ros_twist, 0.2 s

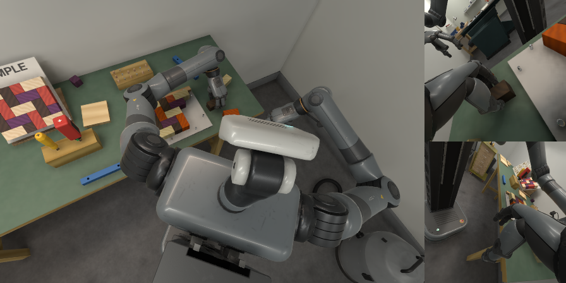R 447 -130 121, -2 3 -100, -48 88 3, 81, tips 17 -2 124, 28 95 125, 6 95 125, -13 40 66. L 540 149 33, -3 -4 -100, 62 78 -5, 34, tips 17 -21 123, 26 -72 125, 6 -72 125, -13 -40 67. Base. Camera -48 62 905, 41 4 -91, 31 -95 10

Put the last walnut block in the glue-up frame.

right_twist: {linear: {x: 0.000, y: 0.000, z: 0.000}, angular: {x: 0.00, y: 0.00, z: 0.00}}
right_gripper: {position: 0.080}
right_thumb: {thumb_x: 0.000, thumb_y: 0.000, thumb_z: 0.000}
right_index: {index_x: 0.000, index_y: 0.000, index_z: 0.000}
right_middle: {middle_x: 0.000, middle_y: 0.000, middle_z: 0.000}
right_ring: {ring_x: 0.000, ring_y: 0.000, ring_z: 0.000}
left_twist: {linear: {x: 0.000, y: 0.000, z: -0.005}, angular: {x: 0.00, y: 0.00, z: 0.00}}
left_gripper: {position: 0.018}
left_thumb: {thumb_x: 0.002, thumb_y: -0.042, thumb_z: -0.007}
left_index: {index_x: -0.002, index_y: 0.017, index_z: -0.005}
left_middle: {middle_x: 0.000, middle_y: 0.017, middle_z: -0.005}
left_ring: {ring_x: 0.001, ring_y: 0.000, ring_z: -0.013}
cmd_vel: {linear: {x: 0.000, y: 0.000}, angular: {z: 0.00}}
